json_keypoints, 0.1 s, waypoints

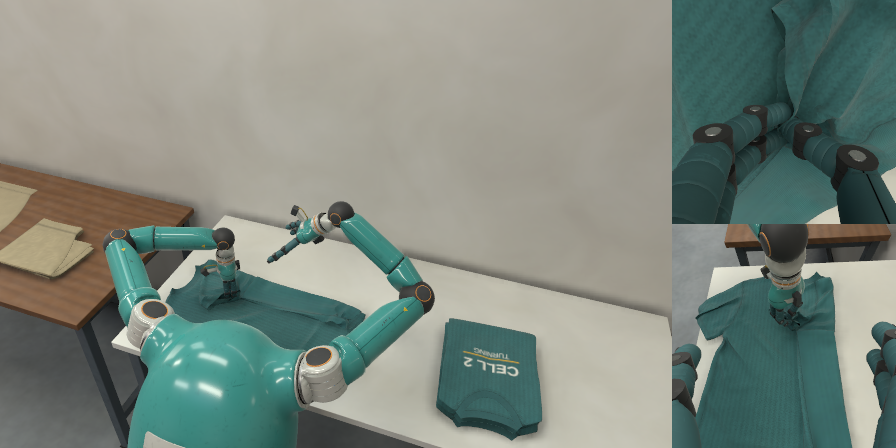R 455 26 332, 1 77 -64, 100 0 1, 126, tips 0 -75 146, 12 74 146, -12 74 147. L 465 234 55, 1 2 -100, 81 59 2, 0, tips 0 5 146, 12 -3 147, -12 -4 147. Base. Camera -663 -497 1319, 76 24 -60, 32 -95 2
{"right": {"points": [453.7, -66.0, 409.3, 381.9, 26.1, 331.3, 528.0, 25.5, 332.8], "thumb": [0.0, -74.8, 145.8], "index": [11.5, 74.2, 146.5], "middle": [-11.5, 73.9, 146.7]}, "left": {"points": [463.5, 232.1, 175.0, 473.1, 240.0, 55.3, 456.9, 228.2, 54.8], "thumb": [0.0, 4.9, 146.3], "index": [11.5, -3.1, 147.0], "middle": [-11.5, -3.8, 147.3]}, "base": [0.0, 0.0, 0.000]}

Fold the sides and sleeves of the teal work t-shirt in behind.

{"right": {"points": [454.2, -66.6, 408.7, 382.2, 25.2, 330.3, 528.3, 24.7, 331.8], "thumb": [0.0, -74.7, 145.9], "index": [11.5, 73.9, 147.0], "middle": [-11.5, 73.8, 146.8]}, "left": {"points": [455.6, 226.6, 173.4, 470.5, 237.8, 54.5, 454.3, 226.1, 53.0], "thumb": [0.0, -10.9, 138.0], "index": [11.5, 8.6, 141.6], "middle": [-11.5, 8.7, 141.7]}, "base": [0.0, 0.2, 0.000]}
